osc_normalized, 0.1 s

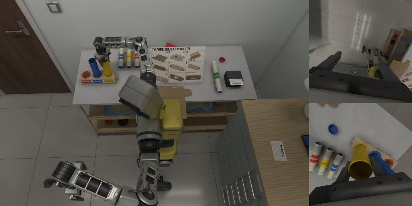R 376 -576 211, 0 0 -100, 72 69 0, 53. L 328 347 553, 0 0 -100, 0 -100 0, 110. Base. Camera 32 516 1508, -1 -49 -87, -100 3 0

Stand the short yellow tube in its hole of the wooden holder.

[-0.001, -0.001, -0.004, 0.000, 0.000, 0.000, -0.24, 0.000, 0.000, 0.000, 0.000, 0.000, 0.000, -1.00, 0.000, 0.000, 0.000]
